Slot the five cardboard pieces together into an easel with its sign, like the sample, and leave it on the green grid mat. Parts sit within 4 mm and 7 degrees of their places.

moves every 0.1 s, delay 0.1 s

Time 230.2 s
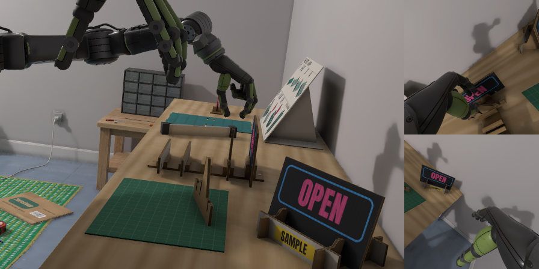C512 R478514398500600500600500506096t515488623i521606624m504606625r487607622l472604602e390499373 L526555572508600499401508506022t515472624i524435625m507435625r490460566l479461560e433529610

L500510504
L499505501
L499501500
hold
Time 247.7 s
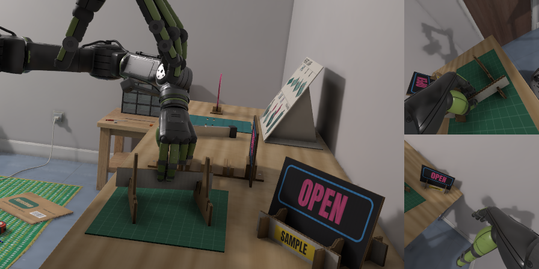C512 R478514397500600500600500506096t515488623i521606624m504606625r487607622l472604602e390499373 L489582516501600493481507598001t515462624i523446626m506446625r490457556l478458551e440537602

L499512501
L499508501
L499503501
hold
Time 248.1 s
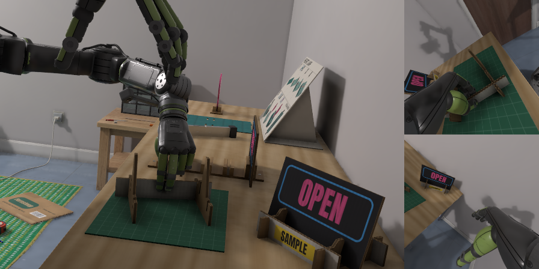C512 R478514397500600500600500506096t515488623i521606624m504606625r487607622l472604602e390499373 L489587516501600493481507598001t514462624i523446626m506446625r490457556l478458551e440539602

hold
Lt501490497i499506498m500505498
Lt500496499i500502499m500502499
Lt500501500i500499500m500499500
Lt500503500i500497500m500497500
Lt500505500i500495500m500495500
L499500501t500512500i501486500m500488500r500502503l501502504
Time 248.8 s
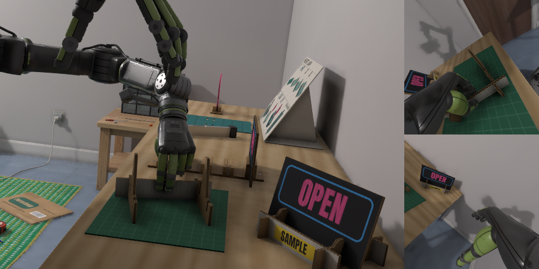C512 R478514397500600500600500506096t515488623i521606624m504606625r487607622l472604602e390499373 L489587516501600493481507598006t514465624i524444626m506443625r490457556l478458551e440539602

Lt501508500i500490500m500490500r501503504l500501503
Lr500502506l501502505
Ll500500503
Lr500500503l500500503
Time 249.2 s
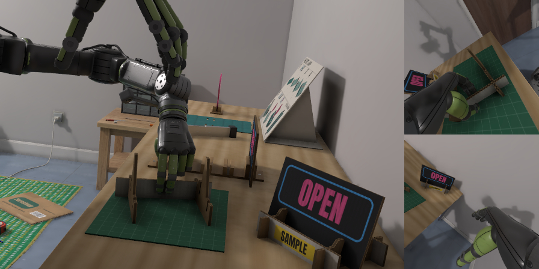C512 R478514397500600500600500506096t515488623i521606624m504606625r487607622l472604602e390499373 L489587516501600493481507598025t515473624i524433626m506433625r490460561l478460555e440539602

L499497501r500500502l500500502
L499486501r500500502
L500472502r500500502l501500501
L501460507500496500500r500500502l501500501
